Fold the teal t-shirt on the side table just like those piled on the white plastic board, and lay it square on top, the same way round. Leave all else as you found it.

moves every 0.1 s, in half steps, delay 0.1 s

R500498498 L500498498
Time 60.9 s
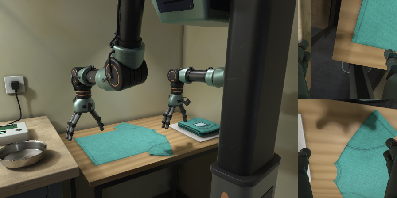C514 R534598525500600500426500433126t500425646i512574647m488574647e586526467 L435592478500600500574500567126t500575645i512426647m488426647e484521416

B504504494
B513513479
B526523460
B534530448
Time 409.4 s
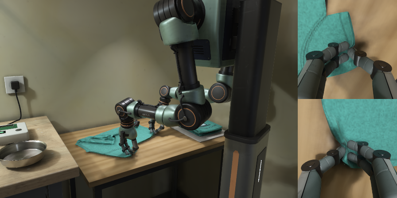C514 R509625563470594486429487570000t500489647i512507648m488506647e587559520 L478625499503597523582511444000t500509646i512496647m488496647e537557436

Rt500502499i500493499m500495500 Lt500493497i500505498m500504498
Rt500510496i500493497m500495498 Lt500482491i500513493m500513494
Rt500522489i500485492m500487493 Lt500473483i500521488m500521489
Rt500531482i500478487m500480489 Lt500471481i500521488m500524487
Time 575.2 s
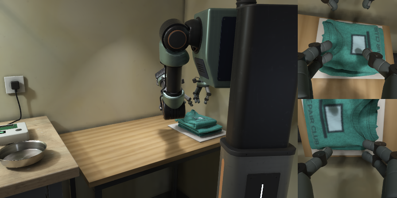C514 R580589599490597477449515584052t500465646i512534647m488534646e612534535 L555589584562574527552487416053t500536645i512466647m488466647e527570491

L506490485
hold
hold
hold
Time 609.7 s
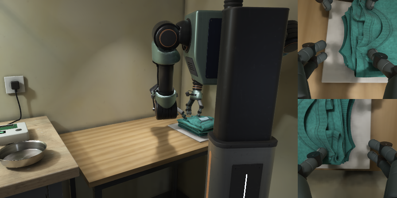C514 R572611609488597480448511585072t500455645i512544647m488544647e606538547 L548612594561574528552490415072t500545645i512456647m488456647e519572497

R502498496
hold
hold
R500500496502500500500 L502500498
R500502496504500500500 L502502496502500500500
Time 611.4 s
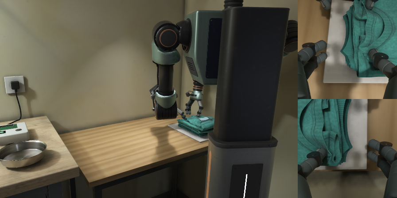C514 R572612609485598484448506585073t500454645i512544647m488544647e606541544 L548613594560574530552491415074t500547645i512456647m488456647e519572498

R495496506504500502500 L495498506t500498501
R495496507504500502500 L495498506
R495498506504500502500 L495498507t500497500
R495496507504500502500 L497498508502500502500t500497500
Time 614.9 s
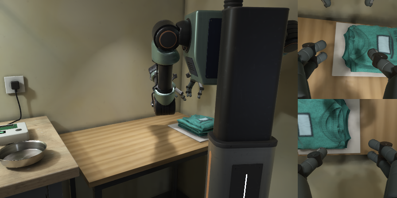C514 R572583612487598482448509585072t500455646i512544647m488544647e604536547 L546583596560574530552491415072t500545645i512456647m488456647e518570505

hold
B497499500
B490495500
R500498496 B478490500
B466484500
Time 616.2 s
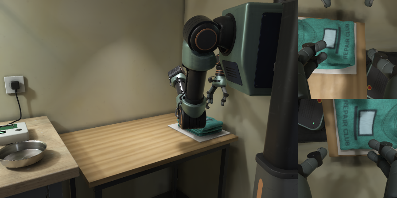C514 R597583568487598482448509585072t500455646i512544647m488544647e628536506 L572583551560574530552491415072t500545645i512456647m488456647e542570463

B462483499
B472487499
B484492500
hold
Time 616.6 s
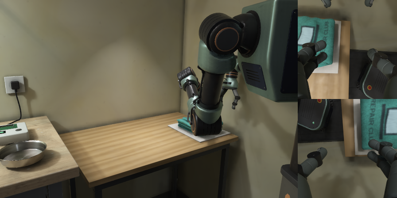C514 R606583553487598483448508585072t500455646i512544647m488544647e638535489 L580583537560574530552492415072t500545645i512456647m488456647e551569447

hold
hold
hold
hold
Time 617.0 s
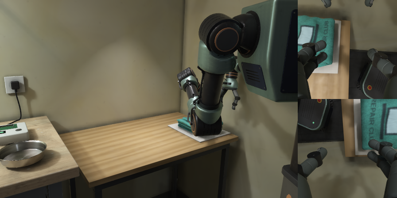C514 R605583555487598482448509585072t500455646i512544647m488544647e637536489 L579584538560574529552491415072t500545645i512456647m488456647e551570447

hold
hold
hold
hold
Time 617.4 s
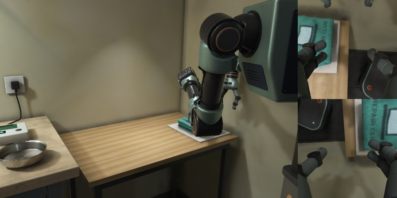C514 R606583554487598482448509585072t500455646i512544647m488544647e637536488 L580583537560574530552491415072t500545645i512456647m488456647e551570446

hold
hold
hold
hold
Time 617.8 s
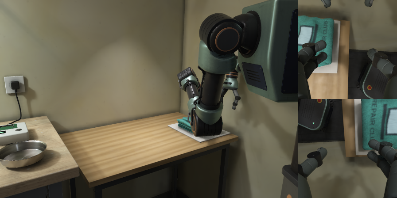C514 R606583554487598482448509585072t500455646i512544647m488544647e637536488 L580583537560574530552491415072t500545645i512456647m488456647e551570446

hold
hold
hold
hold
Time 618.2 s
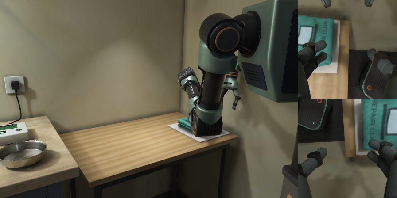C514 R606583554487598482448509585072t500455646i512544647m488544647e637536488 L580583537560574530552491415072t500545645i512456647m488456647e551570446

hold
hold
hold
hold
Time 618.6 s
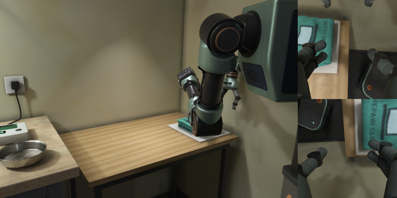C514 R606583554487598482448509585072t500455646i512544647m488544647e637536488 L580583537560574530552491415072t500545645i512456647m488456647e551570446

done
